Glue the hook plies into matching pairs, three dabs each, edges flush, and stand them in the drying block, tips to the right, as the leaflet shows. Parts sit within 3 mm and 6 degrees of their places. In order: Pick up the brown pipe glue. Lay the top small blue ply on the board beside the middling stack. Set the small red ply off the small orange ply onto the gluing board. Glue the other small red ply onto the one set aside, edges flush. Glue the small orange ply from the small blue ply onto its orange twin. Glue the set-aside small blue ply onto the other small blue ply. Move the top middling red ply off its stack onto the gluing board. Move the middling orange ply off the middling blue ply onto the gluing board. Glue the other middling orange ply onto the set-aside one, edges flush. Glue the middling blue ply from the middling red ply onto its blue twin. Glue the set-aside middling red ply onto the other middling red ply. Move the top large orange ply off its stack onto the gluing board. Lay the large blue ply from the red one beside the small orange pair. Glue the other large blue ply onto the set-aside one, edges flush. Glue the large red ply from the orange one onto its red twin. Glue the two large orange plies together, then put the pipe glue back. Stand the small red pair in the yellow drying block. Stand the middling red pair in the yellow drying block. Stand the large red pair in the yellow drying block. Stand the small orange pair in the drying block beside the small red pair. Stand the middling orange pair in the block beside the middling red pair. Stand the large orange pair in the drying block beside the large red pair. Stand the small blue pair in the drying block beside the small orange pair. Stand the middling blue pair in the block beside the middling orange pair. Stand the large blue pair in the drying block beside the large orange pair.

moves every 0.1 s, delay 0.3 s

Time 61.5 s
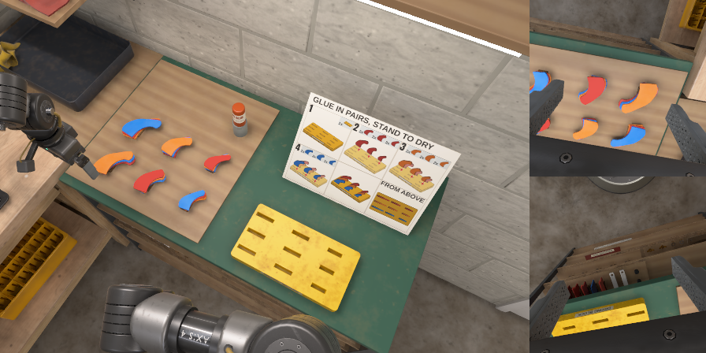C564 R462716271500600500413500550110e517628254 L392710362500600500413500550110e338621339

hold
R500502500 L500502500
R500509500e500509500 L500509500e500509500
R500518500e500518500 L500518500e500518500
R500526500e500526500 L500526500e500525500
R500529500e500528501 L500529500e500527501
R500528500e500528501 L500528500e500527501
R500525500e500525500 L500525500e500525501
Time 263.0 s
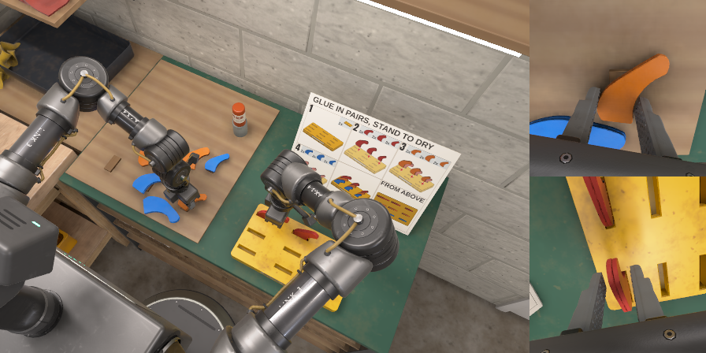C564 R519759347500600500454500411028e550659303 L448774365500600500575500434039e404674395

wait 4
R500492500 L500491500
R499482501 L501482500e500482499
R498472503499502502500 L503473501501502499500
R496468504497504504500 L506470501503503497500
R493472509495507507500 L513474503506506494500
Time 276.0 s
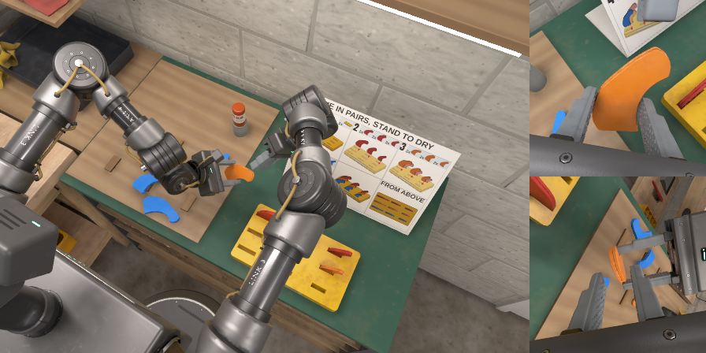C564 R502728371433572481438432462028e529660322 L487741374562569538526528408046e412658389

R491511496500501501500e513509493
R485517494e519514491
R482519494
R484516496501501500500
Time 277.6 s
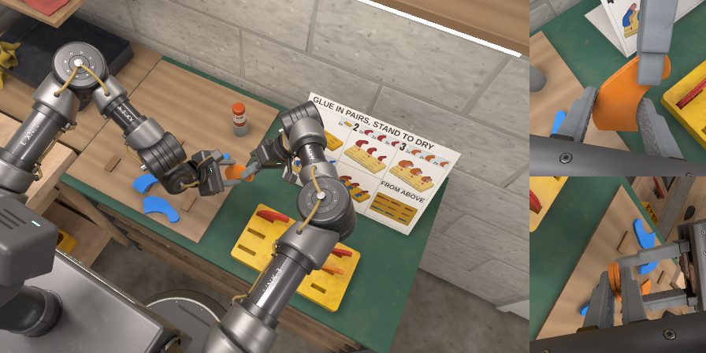C564 R494737369433572482437432463009e536668318 L487741374562569538526528408046e412658389

hold
hold
R500500500
L497497498
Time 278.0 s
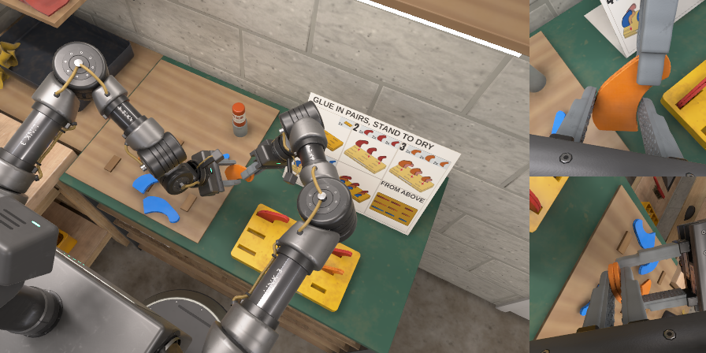C564 R494737369433572482437432463009e537668318 L487741374562569538526528408054e412658389

L491491495
L485487494500499500495
L480487496498497501500
R501499497500499499500 L476494502496493502500
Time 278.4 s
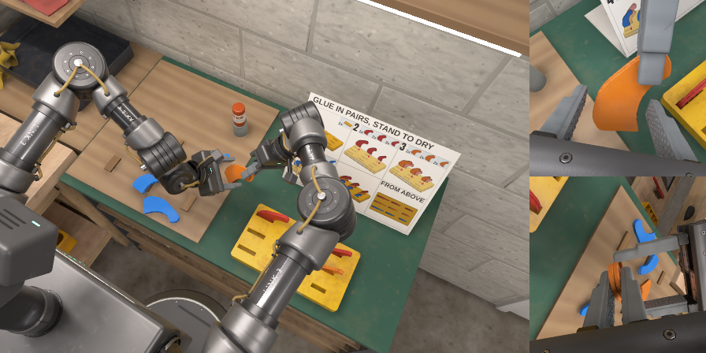C564 R494737369432572482437432463009e536668318 L487741374562569538526528408064e411656389

R503498493501498498500 L474502510493489503500
R506497486503496495500 L472509516491486504500
R511495477505493493500 L470512519490485504500e483498507
R515493469507491490500 L467513519490484504500e481500508
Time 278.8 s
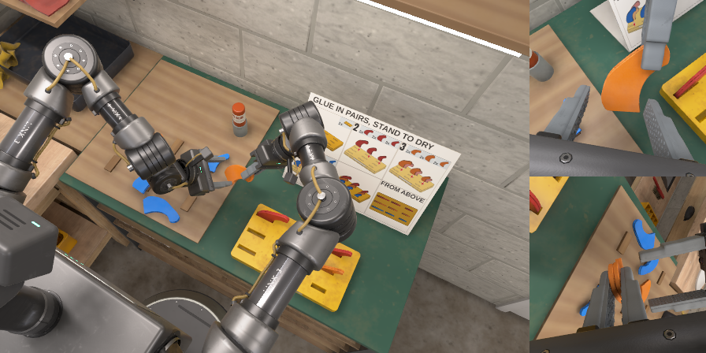C564 R494737368433572482437432462009e537668317 L478737373558571539531525408059e409651389

R517492464507489488500 L467513519490484504500e478501509
R519492461508488487500 L466514519489483505500
R521495462508488487500 L467513520489483504500
R524498464508488487500 L467513520489483504500
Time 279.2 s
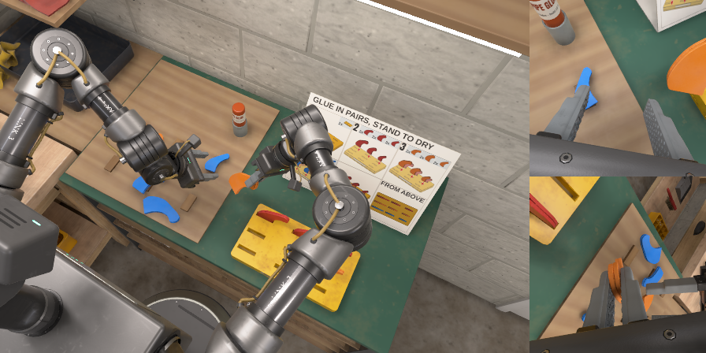C564 R499735359443580482435442451009e547662308 L466742380547579540549515414059e401651392

R526501466508488487500e516481472 L468513519489484504500
R528504468508488486500e513478473 L467513519489484505500
R529507469508488486500e510478474 L467512519489484505500
R531510471508488486500e510484475 L467512519489483504500
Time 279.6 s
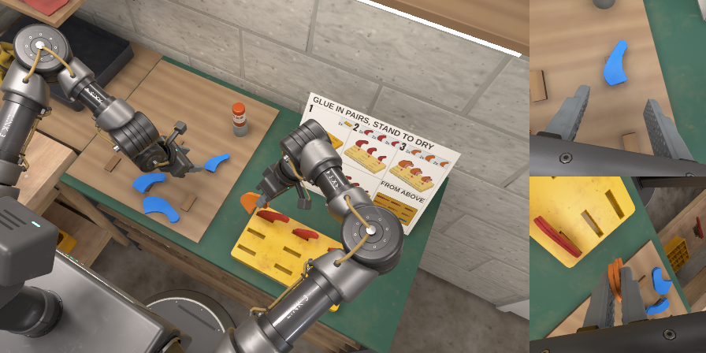C564 R508734344461591484435461435009e555655296 L453747388533587537567506426059e389653396

R534513472508488487500e512492474 L468513519490483504500
R534514475507488488500 L468513518490484504500
R532515477507489488500 L468513517489484505500
R526517481506491490500 L468512518489484504500
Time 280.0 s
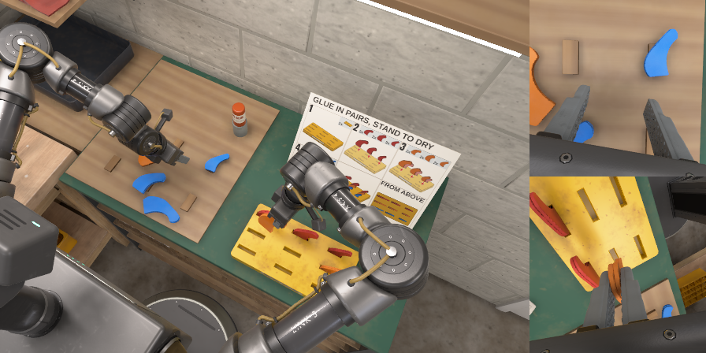C564 R520737332482598490442481421009e560649285 L440752395521594529582499443059e378655399

R519522486504494492500 L468511518489483504500
R511523492502496495500 L468511518490484504500e479506501
R505520497 L469512517490484504500e484504500
R502514499 L472511516490485504500e486505500
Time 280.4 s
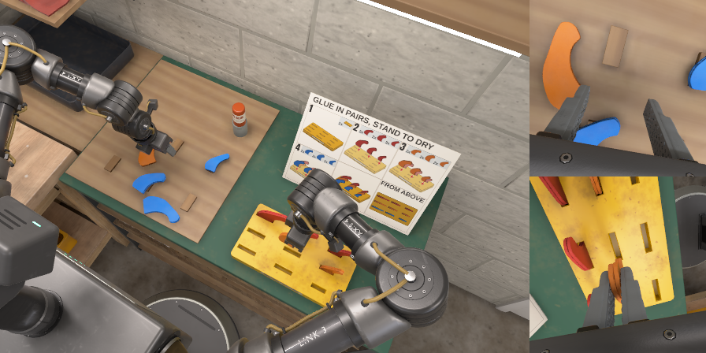C564 R532744324497600498452497412009e565651278 L427757402510598518593497463059e367659400

L477509513492488503500e488506500
L482506510494491503500e490508501
L487504506496494502500e493506501
L493502503498496501500e498501500
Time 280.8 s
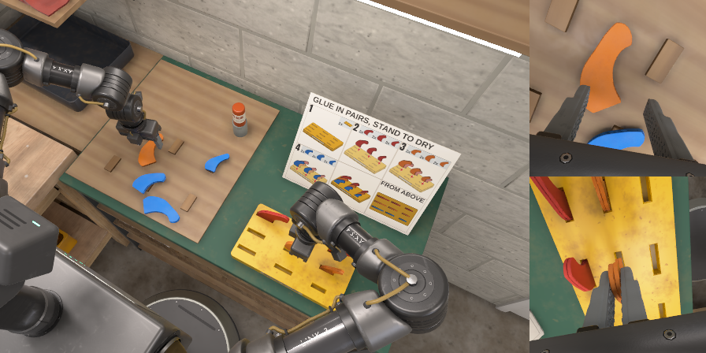C564 R534751323500600499454499411009e565655278 L415761409502600505599498484059e361661400

L497502502e499501500
hold
L500499500500500500500
hold
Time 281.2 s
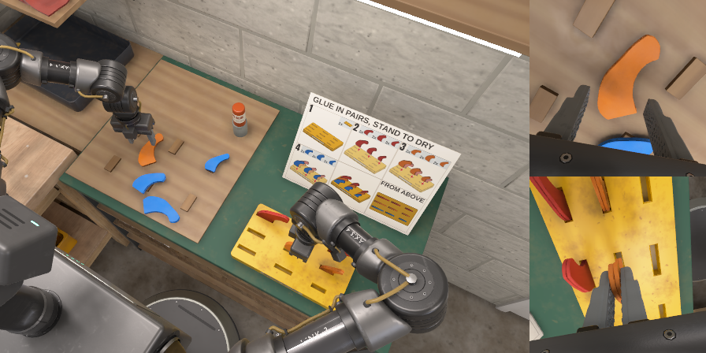C564 R534751323500600499454500411009e565655278 L411763411500600500600500492059e359663400

hold
R500505500501500500500 L501509500
R500511500 L501519500
R500515500 L501527500
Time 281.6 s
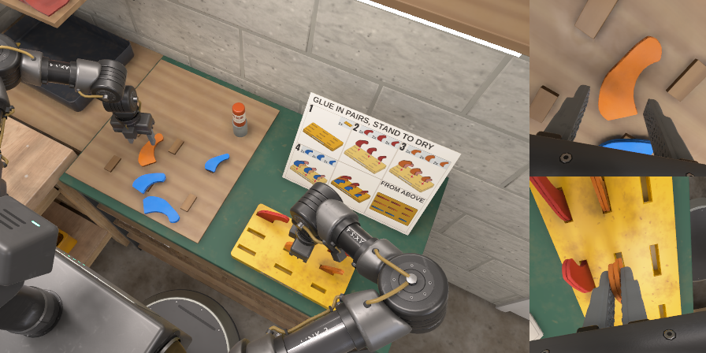C564 R534751323500600500454500411009e565655278 L411763411500600500600500492059e359663400

R500515501 L500527500
R500515501 L500523500
R501515500 L500515500
R501513500 L500507500
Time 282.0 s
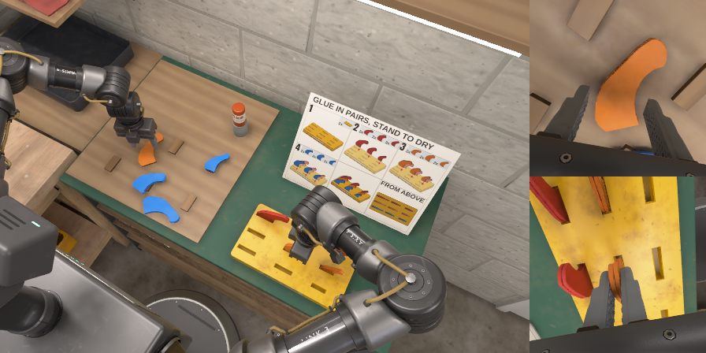C564 R534756323500600500454500411009e566659279 L411772411500600500600500492059e361669401

R501510500
R501505500
hold
R501501500500500500519 L500500500500500500483
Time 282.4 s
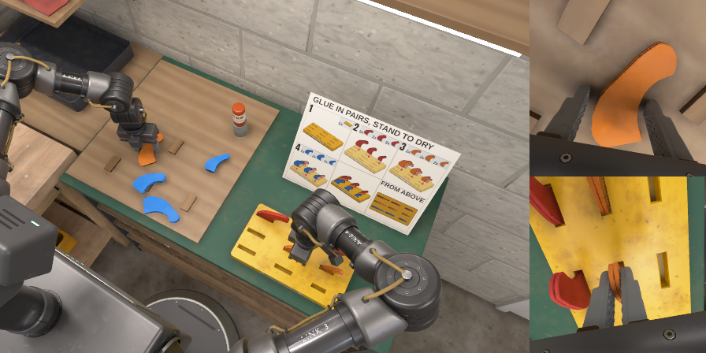C564 R534761323500600500454500411009e566663280 L411776411500600500600500492059e361672401

hold
hold
hold
hold
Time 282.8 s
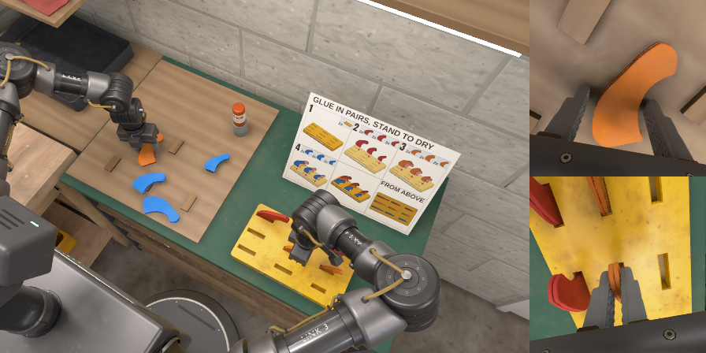C564 R534761323500600500454500411011e566663280 L411776411500600500600500492053e361672401

hold
L500499500500500500495
hold
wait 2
R500491500e498491500 L500491500
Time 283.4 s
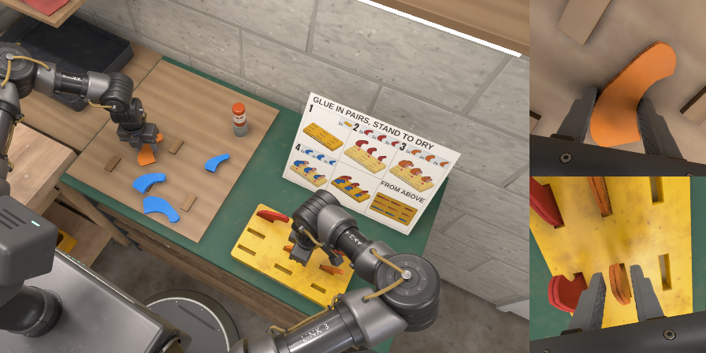C564 R534762323500600500454500411028e566663280 L411776411500600500600500492045e361672401

R499480500 L500482500
R497468503500501501500 L502471499501501500500e497479498
R495462506498503503500 L503468497501503500500e500475497
R491466514496506506500 L510472495503506499500e502480498
R486475522494508509500 L517482492505509499500e508487499
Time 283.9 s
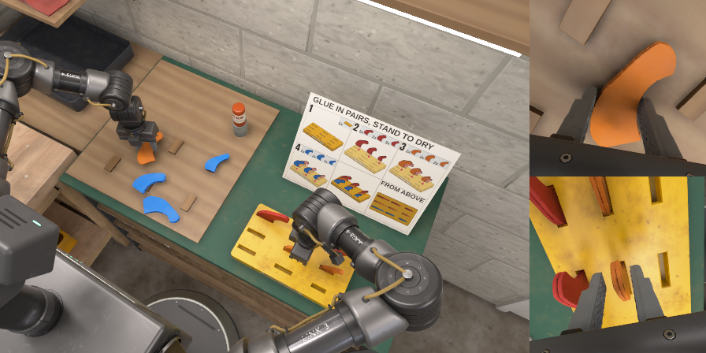C564 R534757323500600500454500411028e566658279 L411772411500600500600500492045e360668401

R482483529492510512500 L524489490507513498500e517490499
R480486533491511513500 L527492489509516498500e520492499
R478486534491512514500 L530490487510517498500
R477486534491513514500 L530490485510517498500
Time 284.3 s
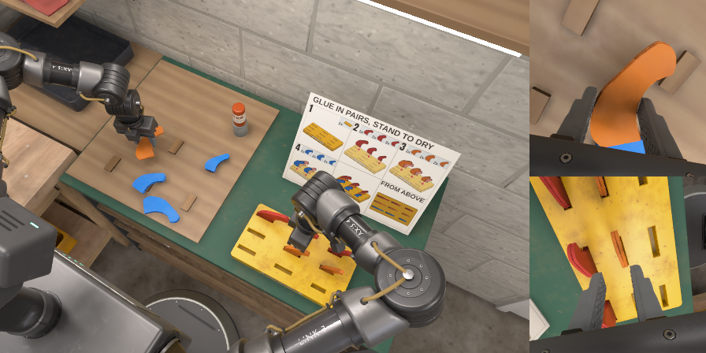C564 R530745329491599495447491416028e562652284 L416762409502600506598499482045e364661400

R477486534491513514500 L530490485510517497500
R478486535491512514500 L530491486510517497500
R478485536492512514500 L531491487510518497500
R477485536492512514500e473503531 L531490487510518497500
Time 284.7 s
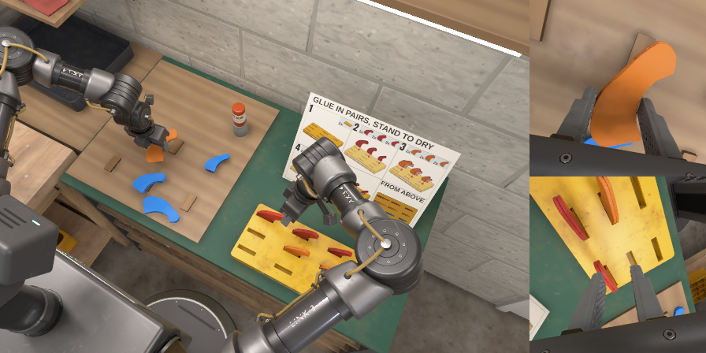C564 R521739343470594485437469428028e554654297 L428758404507598518592501460045e373658400

R478485536491513514500e469502532 L532489486510517497500
R479485534491512513500e467503532 L531489485510517497500e529492492
R482487529493510511500 L530490485510517498500
R485490525494508510500 L531490485510517498500
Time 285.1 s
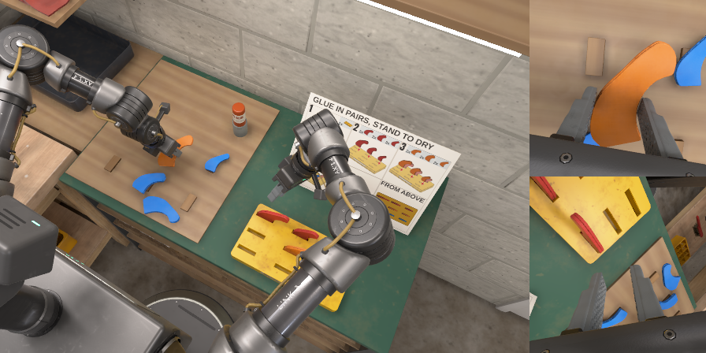C564 R512733357450585481435449444028e543656310 L440755399516594529579505439045e382656398

R490493518496506507500 L532490484510517497500
R493495511498504504500 L531490484510517497500
R497497505499502502500 L531490484510517497500
L531489484510518497500
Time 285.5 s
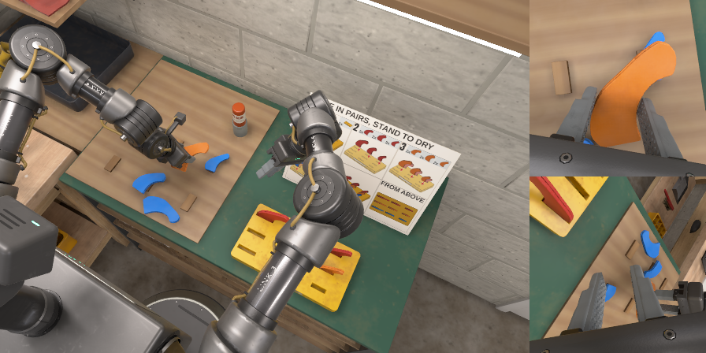C564 R505728368436574480437434459028e532658319 L452751393526589537563513424045e393654395

L531489484510518497500e520496491
L531490484510518498500
L531490484510517498500
L531489484510517497500
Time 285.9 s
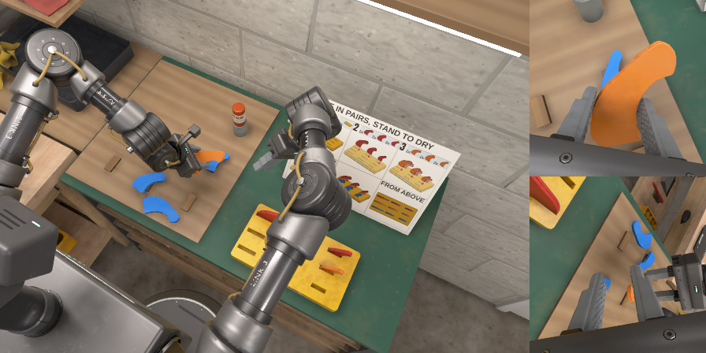C564 R504727370433572480438432462028e530659320 L465747387539583541544522413045e402653392

L531489484510517497500
L530490485510516497500
L526491486509514497500
L521492488507512498500
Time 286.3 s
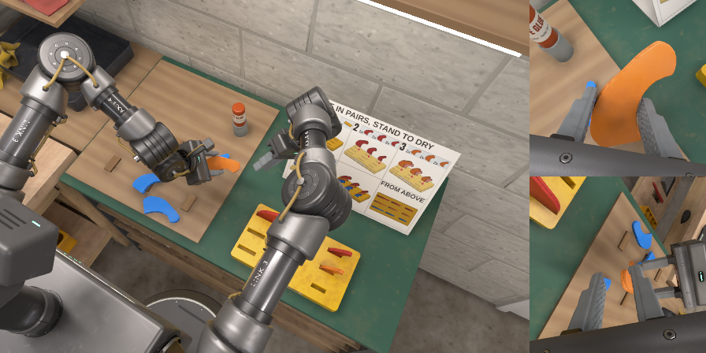C564 R504727370433572480438432462028e530659320 L477743381551576541524533409045e408653389

L515494491505509499500
L510496495503506499500
hold
hold
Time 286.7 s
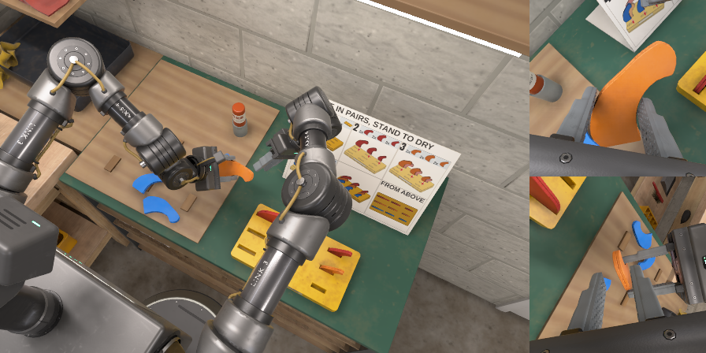C564 R504727370433572480438432462028e530659320 L487739376560570539507544410045e412654388

hold
L500500499
hold
R497502499500501500500
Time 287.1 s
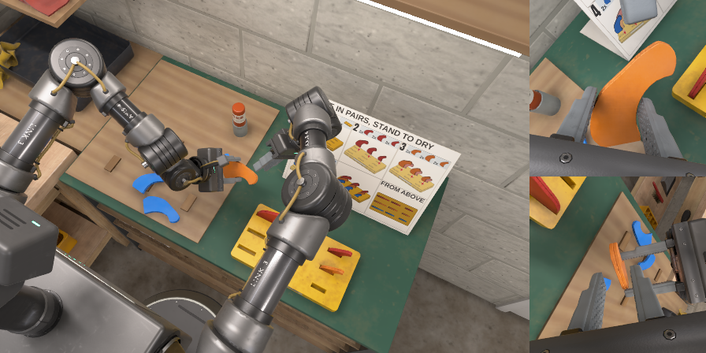C564 R504727370433572480438432462028e530659320 L489739375562568538505545411045e412654388

R492507498
R486514496
R482519495500501501500e515517492
R482519495e515516491
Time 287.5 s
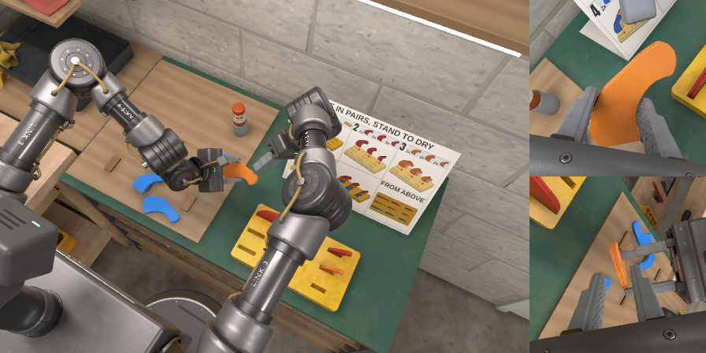C564 R503728370433572481437432462028e532660320 L489739375562568538505545411045e412654388

R486515496
R491508498
hold
hold
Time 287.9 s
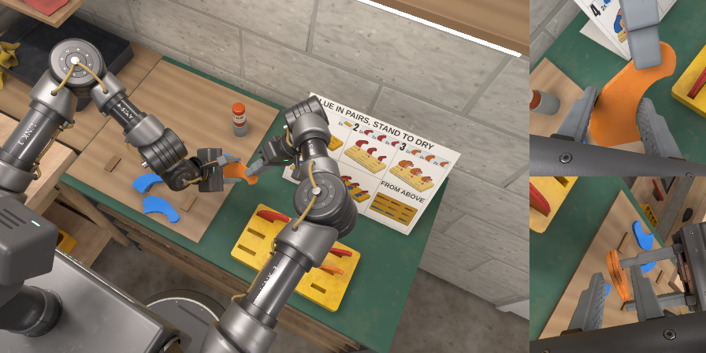C564 R497735368433571481438431463028e537666317 L489739375562569538505545411045e412654388

hold
R500500499500500500480
hold
hold
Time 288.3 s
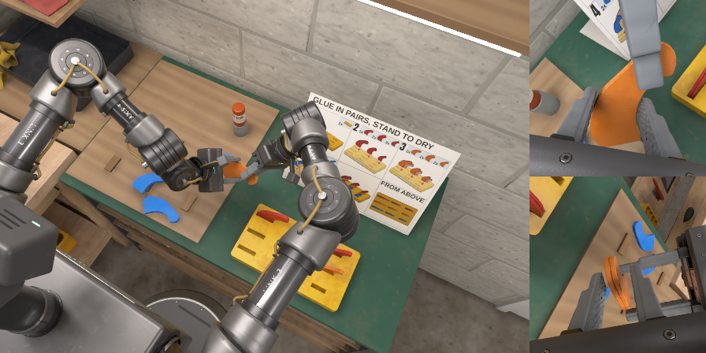C564 R495736368433572482437431463028e537667317 L489739375562568538505545411045e412654388

hold
hold
L500500500501500500500
hold
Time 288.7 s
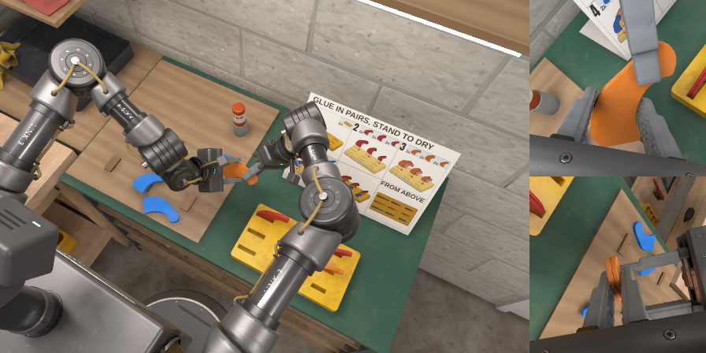C564 R495737368433572482437432463009e537667317 L489739375562569538505545411045e412654388

hold
L500500500500500500518
hold
hold
hold
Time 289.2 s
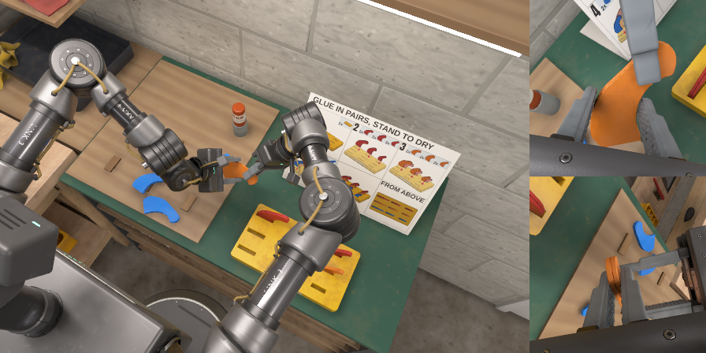C564 R495737368433572482437432463009e537667317 L489739375562568538505545411045e412654388

L499499499
L494494497e500490497
L489488494500500500489
L485487494499498501500
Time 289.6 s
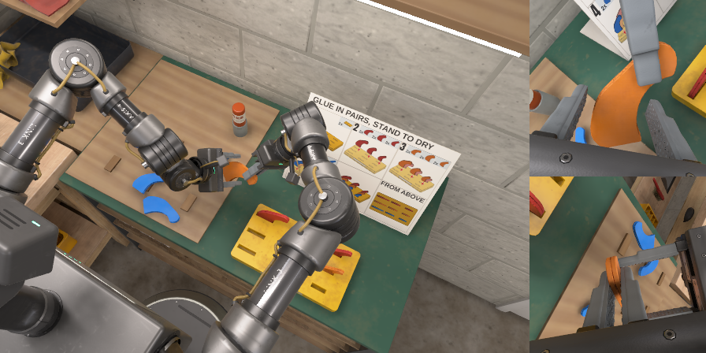C564 R495737368433572482437432463009e537667317 L489739375562568538505545411063e412654388

L484490497497495502500
R501500496501498498500 L487499503494491503500
R504501492503496495500 L490507509491487504500
R507502485505493492500 L491513513490485505500
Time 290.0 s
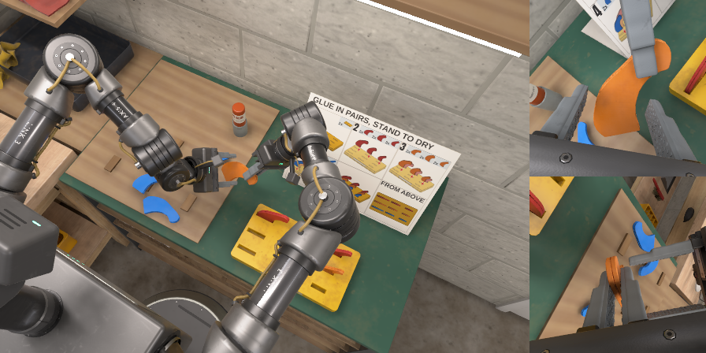C564 R495736368433572482437432463009e537667317 L485735373561569538506544411052e411648386

R510503479507490489500 L491514514489484505500
R512504474508488487500 L490515513489484505500
R512503473509487486500 L490514513489484505500
R512503473509487486500 L490514513489484505500
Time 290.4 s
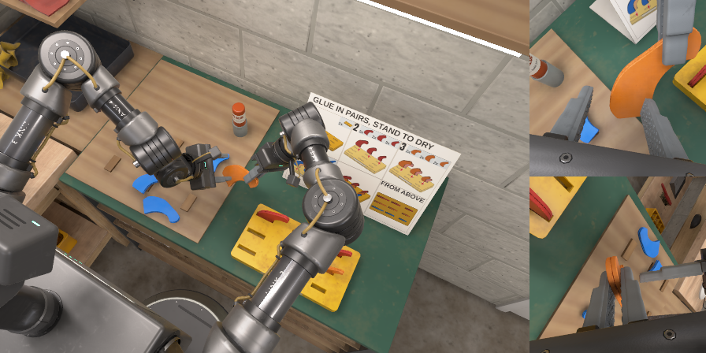C564 R498738363442579481435440453009e541663313 L480739378549578539522532408052e411648386

R512503474509487486500 L490514513489484505500
R513503474509487485500 L490514513489483506500
R513502475509487485500 L491513513489484506500
R513502474509487486500 L491513513489484505500
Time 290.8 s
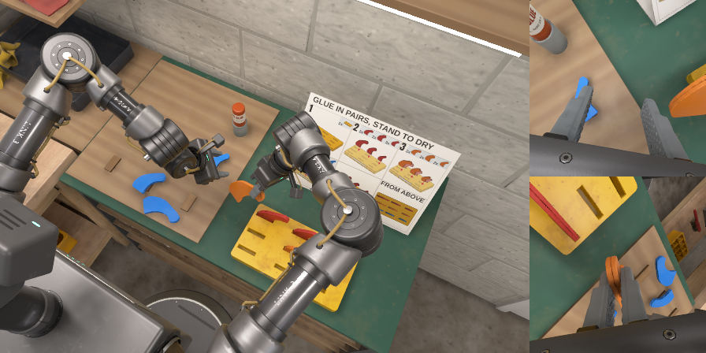C564 R502739354459589483435458437009e548658306 L477744382537586536538522410052e410651388

R513502475509487486500e507484485 L490514512489484505500e497509504
R512502476509488486500e506484486 L490514512489484505500e499509503
R511502478508488487500 L491513512489484505500
R509509481506490490500 L491513512489484505500
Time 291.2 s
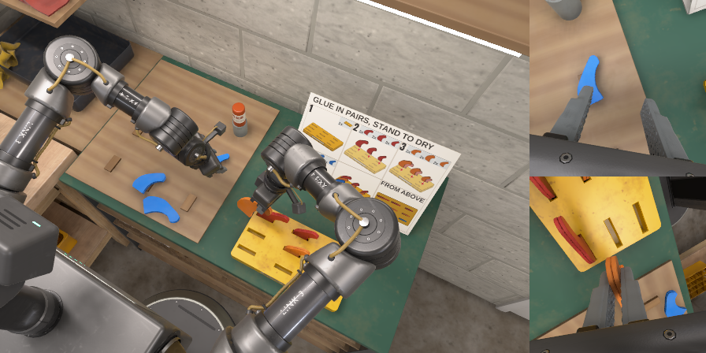C564 R507740343480597489441479422009e551652299 L473749387523593529556512418052e409655390

R507516486504493492500 L491513512489483505500
R504519492503496496500 L491513512489484505500
R502517497501498498500 L492513512489485505500
R500510499 L493512511490486505500
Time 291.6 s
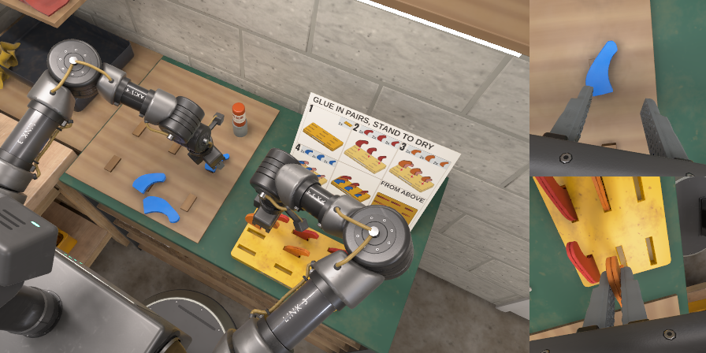C564 R512744335498600499452498412009e553650297 L469755392510598516575504434052e409659391

R499504500 L494510508492488504500
L495506506494491503500
L496504503496494502500
hold
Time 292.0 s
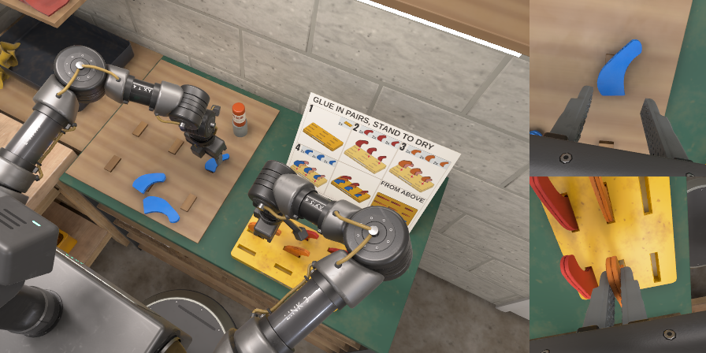C564 R512748334500600500454500411009e553653298 L466760396502600505585501448052e409665392

hold
hold
hold
hold
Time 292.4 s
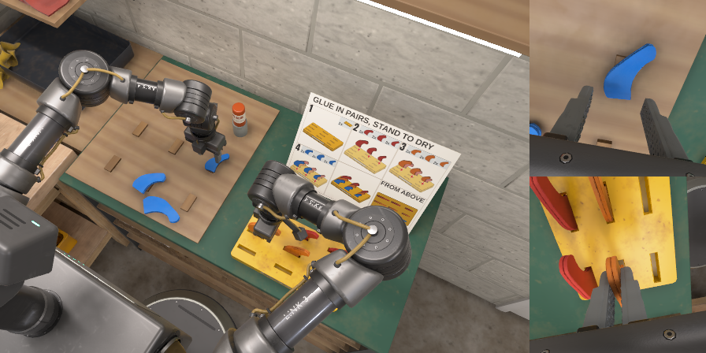C564 R512748334500600500454500411009e553653298 L465761398500600500589500454052e409666392

R500499500 L500500501
hold
L500500500
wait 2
R499505500 L500509500
R498510501 L501518500
R498514501 L501527500
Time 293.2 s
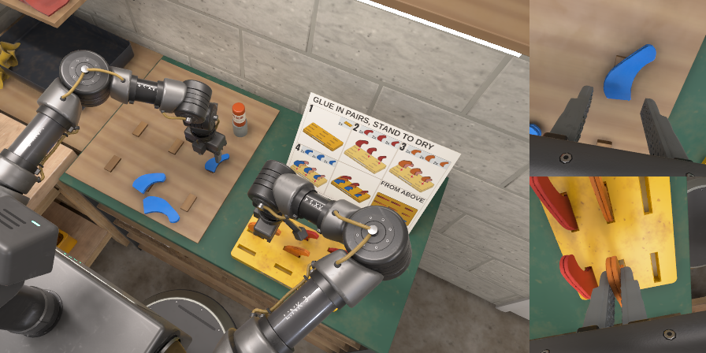C564 R512748334500600500454500411009e553653298 L465761398500600500589500454052e410666392

R499515501 L500528500
R501516500 L500523500
R502515500 L500514499
R501512500 L500507499
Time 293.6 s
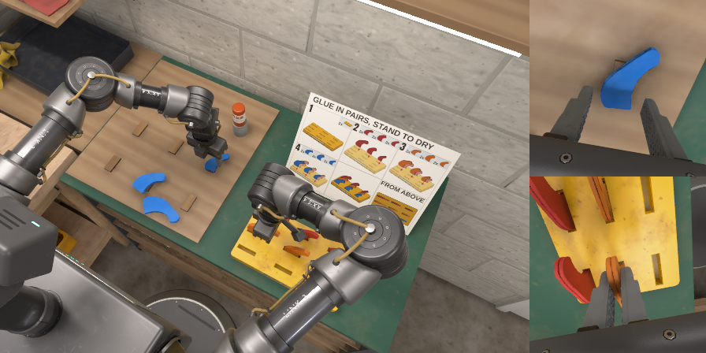C564 R512753334500600500454500411009e553657299 L465770398499600500589500454052e411673391

R501509500
R500505500
hold
hold
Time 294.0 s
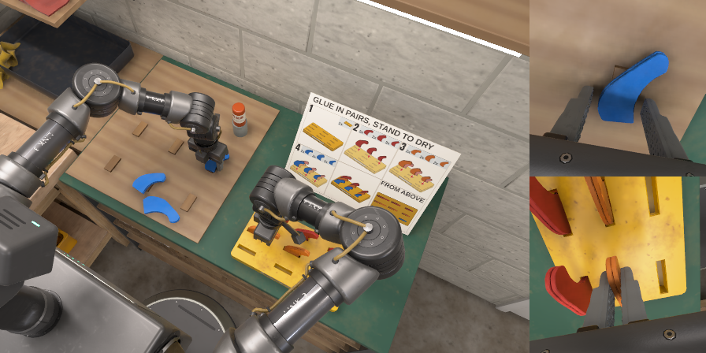C564 R512758334500600500454500411009e554661300 L465774398500600500589500454052e412676391

R500500501500500500519 L500499500500500500483
hold
hold
hold
hold
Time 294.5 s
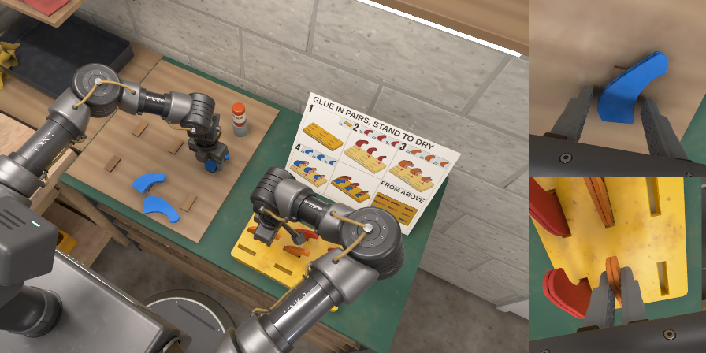C564 R512758334500600500454500411009e554661300 L465774398500600500589500454042e412676391

R500500499 L500500500500500500495
hold
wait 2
R500491500e498491499 L499491500
R499482501e500484496 L500482500
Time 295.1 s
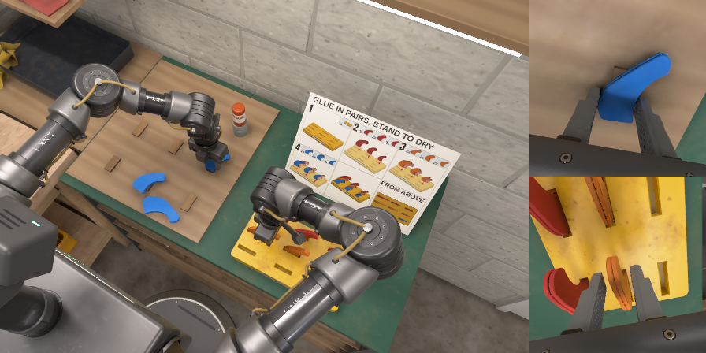C564 R512759335500600500454500411028e554661300 L465774398500600500589500454039e412676391

R498472504499502502500e500480494 L501472499502502499500
R497469507498504504500e499480494 L503471495503504498500
R496472513495507507500 L506475492506507495500
R495480519493509510500 L509483490508510494500
R493485524492511513500 L511487488511513492500e496484500
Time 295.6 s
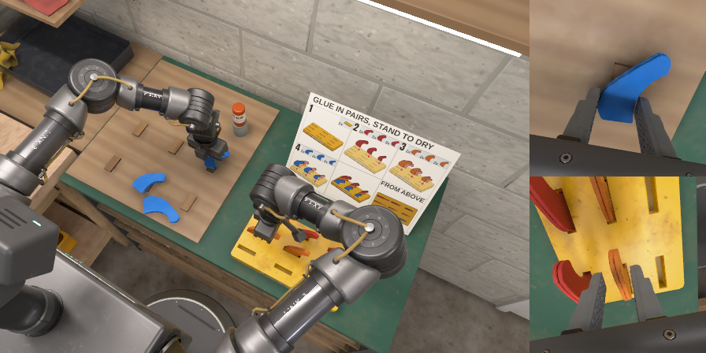C564 R512751336498600499452498412028e553654298 L466767397501600502588500452039e410669392

R493487526492511513500 L513488487512514492500
R493487526492511513500 L513487486512514491500
R492487526491512513500 L513487485512514491500
R492488525491512514500 L512487485512514491500
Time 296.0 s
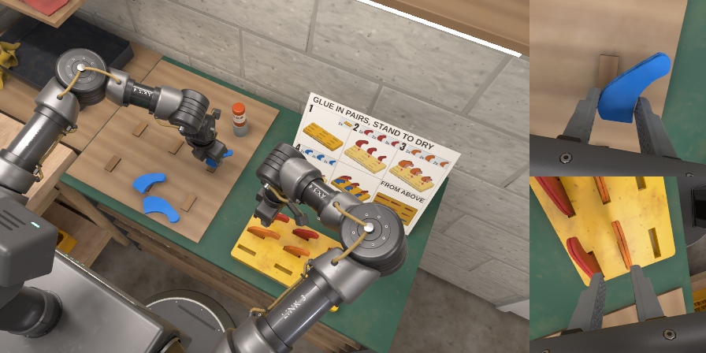C564 R510743343483598491443483420028e551653301 L469760393510599513580500440039e408663392

R492488526491512514500 L513487485512514491500
R493488526492512513500 L513486486512514491500
R493487526492512513500 L513486485512514491500
R493487527492512513500 L513486484512514491500
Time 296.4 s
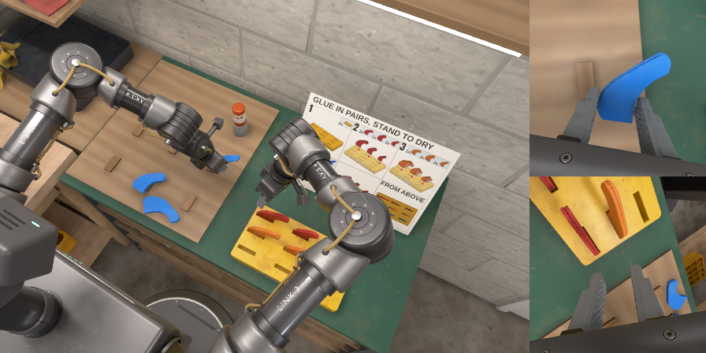C564 R506738354464592483436462433028e546656307 L474754388526593526567502426039e408659391

R492486527492511513500e473503523 L513486484512514491500
R493488524493510511500e475501519 L513486485512514491500
R495490519494508509500 L512487485512513492500
R497493513496506506500 L512488485511512493500
